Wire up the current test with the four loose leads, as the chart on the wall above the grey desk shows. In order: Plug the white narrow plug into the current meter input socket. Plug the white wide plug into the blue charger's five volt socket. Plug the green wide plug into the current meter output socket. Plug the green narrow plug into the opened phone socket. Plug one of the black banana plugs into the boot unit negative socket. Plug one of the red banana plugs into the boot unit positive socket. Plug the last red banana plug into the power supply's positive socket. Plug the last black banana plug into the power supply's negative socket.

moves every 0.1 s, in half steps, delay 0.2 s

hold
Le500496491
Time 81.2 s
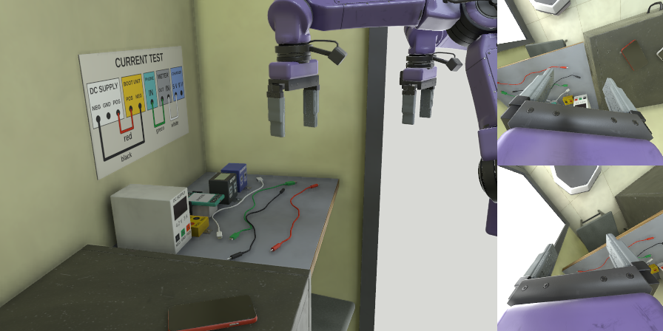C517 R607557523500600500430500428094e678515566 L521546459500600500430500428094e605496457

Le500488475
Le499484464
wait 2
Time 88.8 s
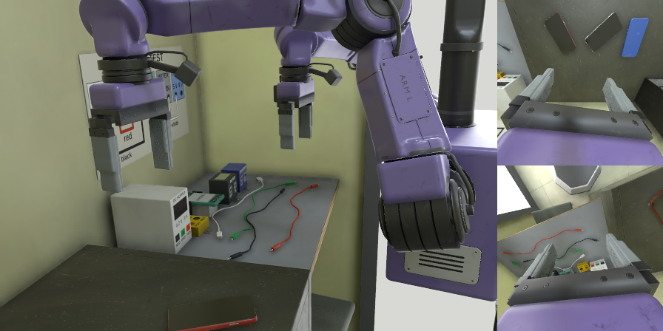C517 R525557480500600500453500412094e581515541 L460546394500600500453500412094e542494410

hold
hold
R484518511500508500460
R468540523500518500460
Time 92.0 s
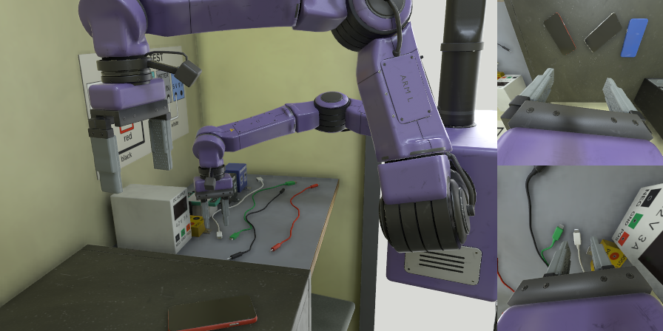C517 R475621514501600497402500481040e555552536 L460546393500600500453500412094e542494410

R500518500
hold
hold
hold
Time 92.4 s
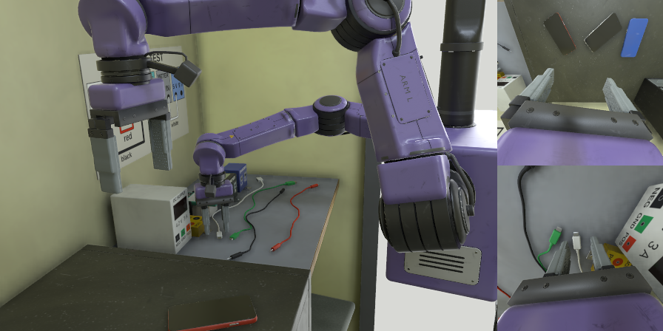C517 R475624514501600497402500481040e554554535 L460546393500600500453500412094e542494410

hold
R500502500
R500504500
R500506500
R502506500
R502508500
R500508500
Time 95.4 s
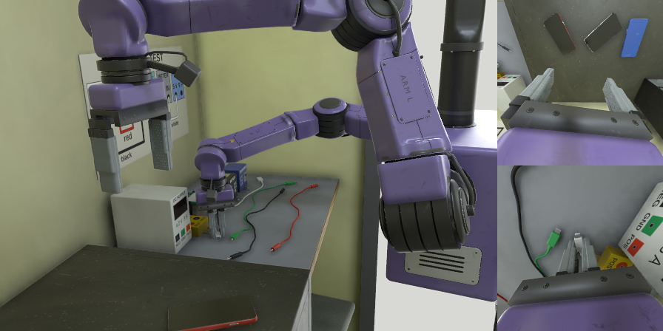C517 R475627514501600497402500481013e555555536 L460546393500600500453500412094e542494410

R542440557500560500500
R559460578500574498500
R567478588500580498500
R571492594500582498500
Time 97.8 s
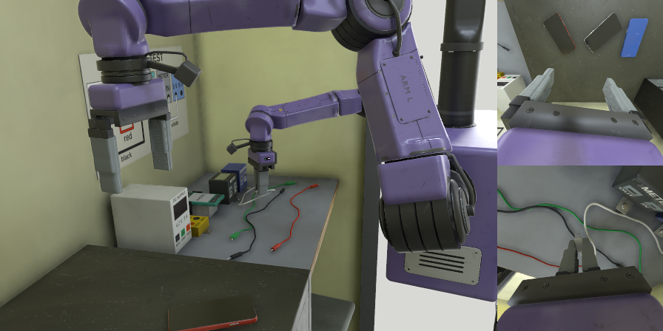C517 R506615561497600499470500595013e591548563 L460546393500600500453500412094e542494410

R476510570502554500500
R474508573502556500500
R473508567502552502500
R470506553500546502500
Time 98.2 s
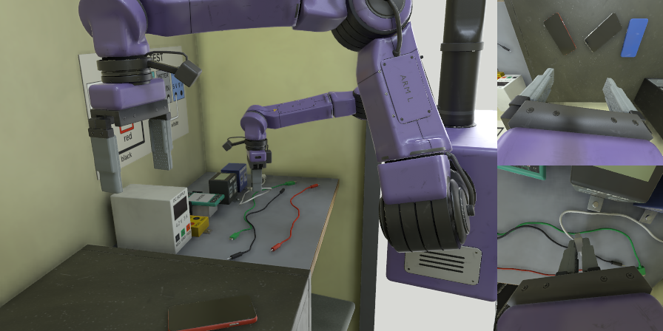C517 R502616573497600500500500600013e586550562 L460546393500600500453500412094e542494410

R467502538500538502500
R466502523502530500500
R468500515502522500500
R475500509
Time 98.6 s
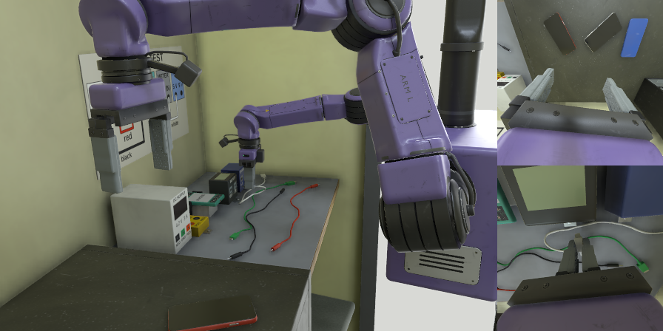C517 R497617581496600500525501597013e579552558 L460546394500600500453500412094e542494410

R481498506
R487498505
R489500504
R490500502
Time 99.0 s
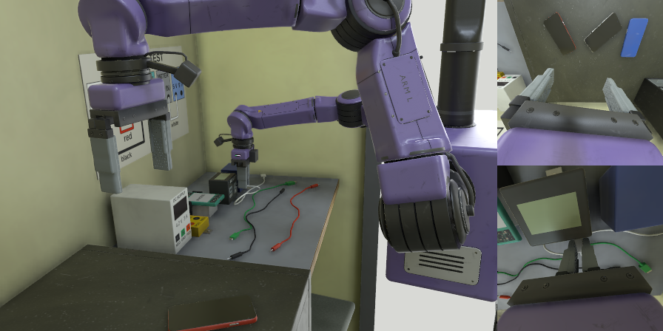C517 R493617582497600501530500595013e574553555 L460546393500600500453500412094e542494410

R488498502
hold
hold
hold
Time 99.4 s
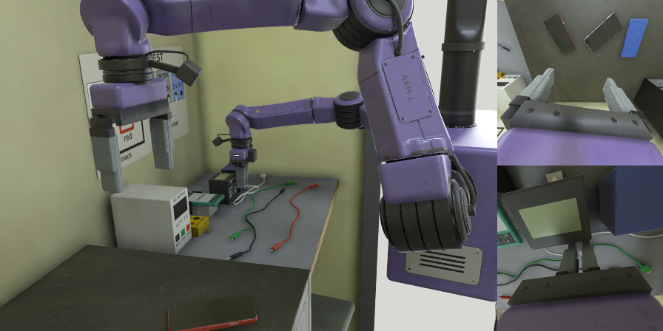C517 R492617582498600501531500595013e572554554 L460546393500600500453500412094e542494410

R489500504501500504500
R483500506
R479500506503500505500
R475500507
hold
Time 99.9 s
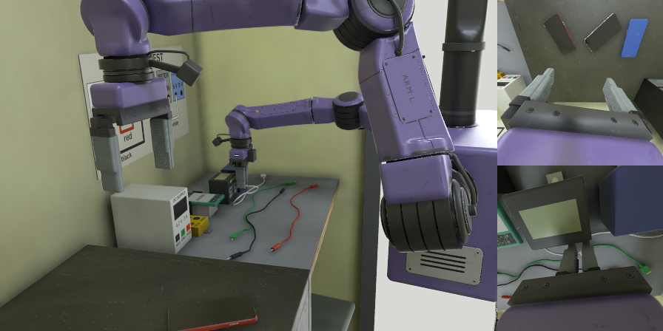C517 R492617582498600500531501595013e571554553 L461546393500600500453500412094e542494410

R477500507 L492504502
R477500507
hold
L490504502
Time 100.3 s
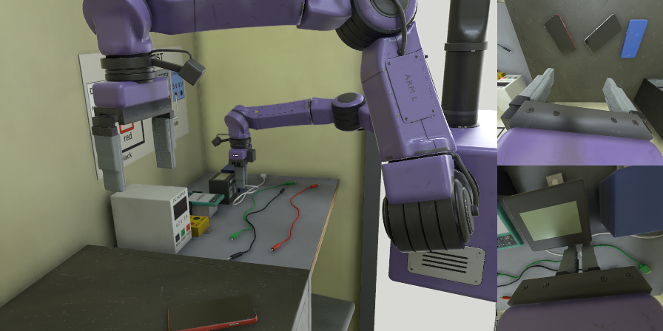C517 R491617582498600501531500595013e569555552 L461546393500600500453500412094e542494410

hold
R477500507504498507500
R475500507 L491504504
R473500508
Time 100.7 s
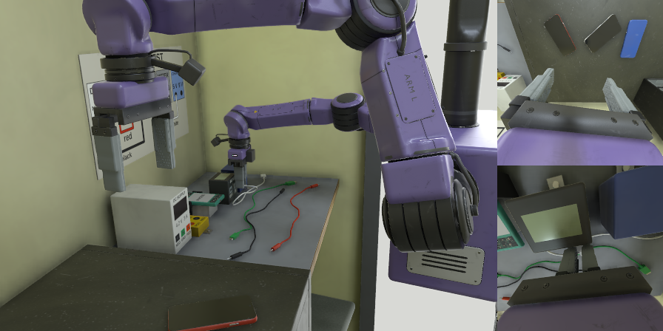C517 R491617583498600501531500595013e569555552 L461546393500600500453500412094e542494410

R471502510502498508500
R471502510504498509500
R471502510
hold
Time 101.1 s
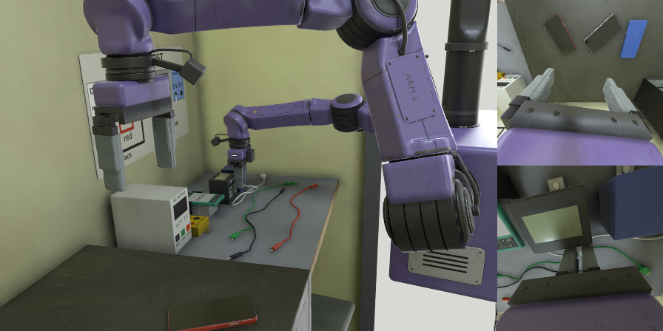C517 R491617583497600501531500595013e568556551 L462545393499600500453500412094e542494410

hold
hold
R468500511
R468500511504498507500
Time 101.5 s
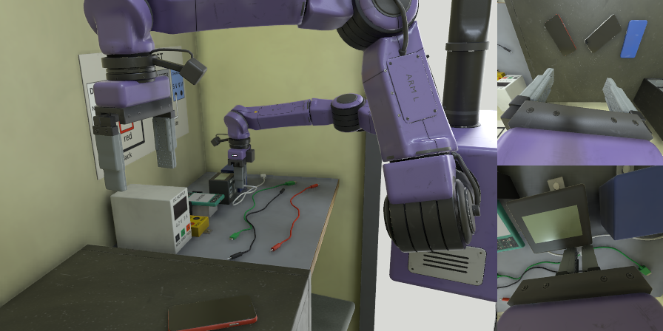C517 R491617583497600501531500595013e568556551 L462545393499600500453500412094e542494410

R481500508501498504500
R496500503500498502510
R500500502500498502509
hold
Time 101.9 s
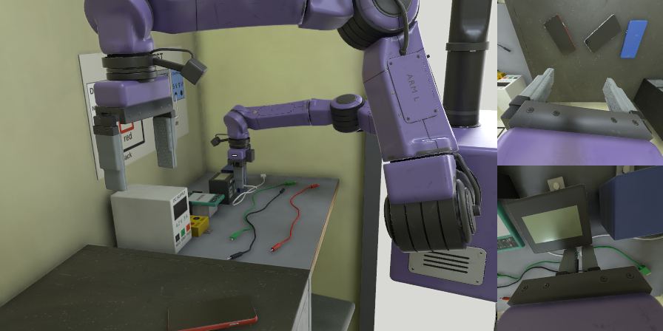C517 R491617583497600501531500595013e568556551 L461545393499600500453500412094e542494410

R504500501
R509494502500502502500 L504498501
R518474500500506502500
R531456504503512505500 L498500502
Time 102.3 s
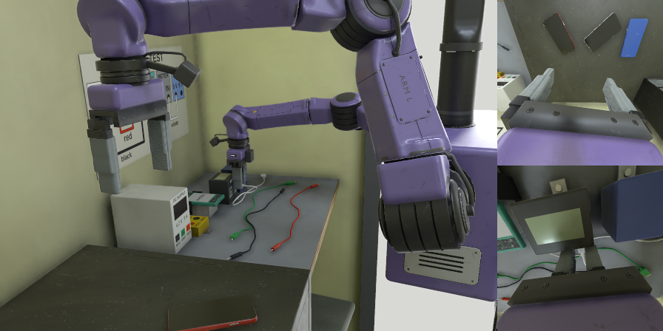C517 R490617583497600501530500595022e570554553 L460546393500600500453500412094e542494410

R551460528507530515500
R567476558511550524511
R577492584517566531500 L504498499
R573498597521572530500e614512540 L504498499
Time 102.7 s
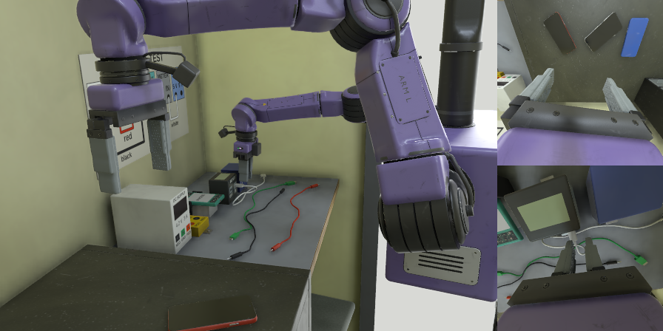C517 R496611586492600505541499591023e579550558 L460546394500600500453500412094e542494410

R564498609525572530500e585514527
R547496619528572525500e554514513
R528496627533572522500e513510503
R512498628534572517500e474508495
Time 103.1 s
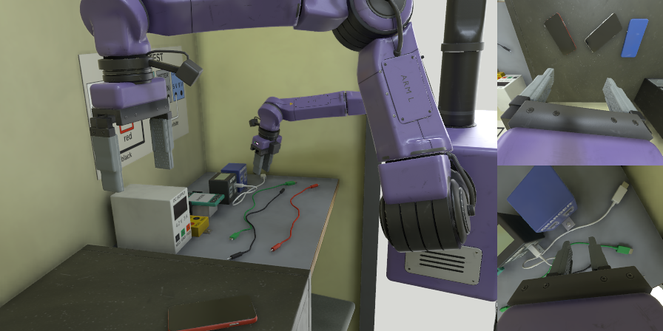C517 R509611603479595524576500565033e599552566 L460546394500600500453500412094e542494410

R503504622533568513500e447510489 L498500500
R498512607531560510500e432520486
R497526576526546505500e437522482
R497538546519532502500
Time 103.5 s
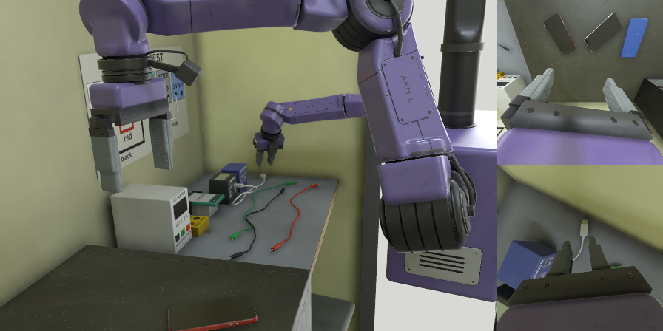C517 R512611628487584552597500524033e595554565 L460546394500600500453500412094e542494410

R498532521
hold
R500504502
hold
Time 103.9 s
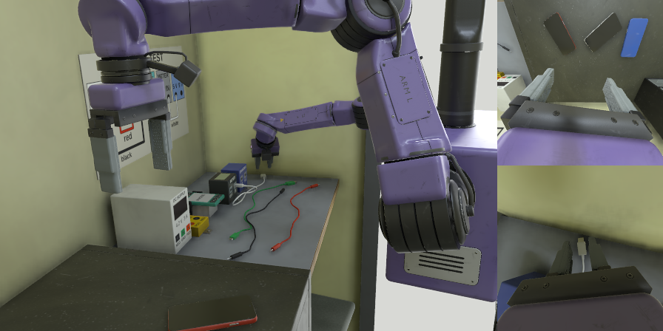C517 R511616634494580560600500510033e588557563 L460546394500600500453500412094e542494410

hold
R500510498500502500500
R499518496500504500500
R499526494500506500500
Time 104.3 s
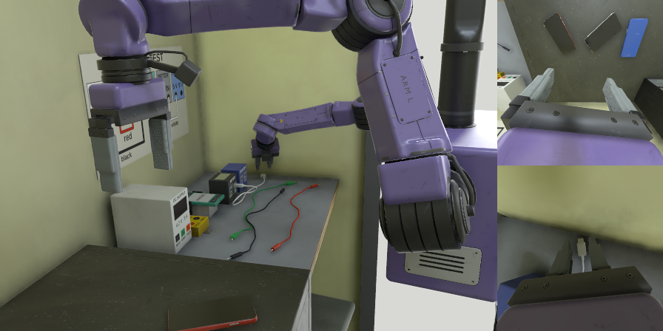C517 R511617634494580560600500509033e588558563 L460546393500600500453500412094e542494410

R499528496
R499528496500504500500
R500526498
R500520498500502500500
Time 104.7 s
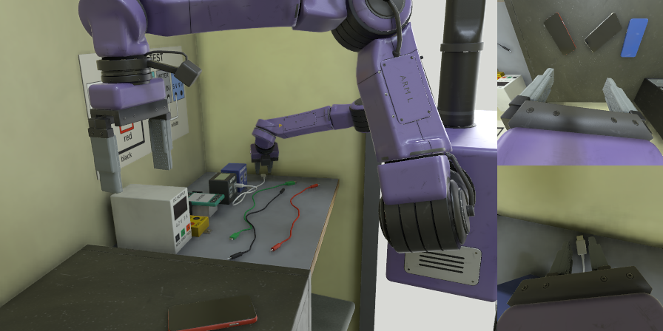C517 R511621633496580560600500507033e587559563 L460546393500600500453500412094e542494410

R500516500
R500512500
R500508500
hold
